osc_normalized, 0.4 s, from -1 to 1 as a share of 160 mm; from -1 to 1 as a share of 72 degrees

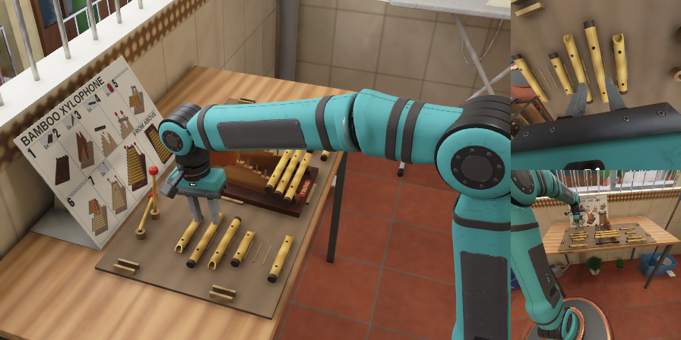R 650 -245 856, -14 3 -99, 97 -20 -14, 32. Camera 432 609 1646, 10 -79 -60, -99 -13 0

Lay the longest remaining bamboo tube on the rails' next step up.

[0.010, 0.012, -0.058, 0.000, 0.000, 0.000, 0.41]
